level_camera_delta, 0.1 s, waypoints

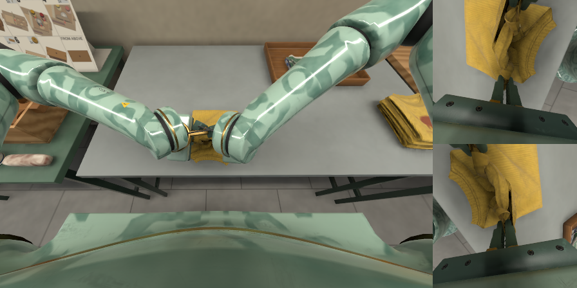R 48 399 214, 5 90 44, 9 -45 89, 4. L -84 400 217, 4 91 42, -8 42 -90, 7. Base. Head 0 63. Camera 1270, 0 89 45, 100 0 0

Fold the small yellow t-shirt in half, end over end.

R499528488504500499498 L498528488504500500501 B500500500 E500499
